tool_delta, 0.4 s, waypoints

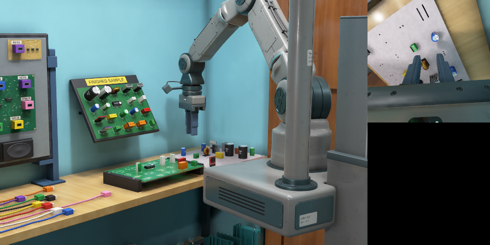R 28 322 1899, 1 100 -1, -41 1 91, 27. Base. Camera 407, 0 15 99, 100 0 0

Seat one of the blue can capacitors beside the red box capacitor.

R442547515499500465500 B500500500
